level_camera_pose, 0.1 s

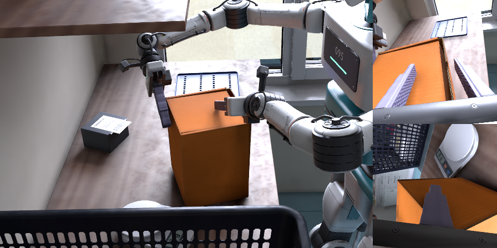R -109 823 1302, 20 57 -80, -14 82 55, 0. L 79 783 1316, -28 46 84, 96 15 24, 77. Base. Camera 1045, -3 54 84, 100 6 0
R473706576520557420486582555000 L520696579472546584596515524077 B500500500

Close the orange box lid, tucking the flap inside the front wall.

L517696578467546583594524524077
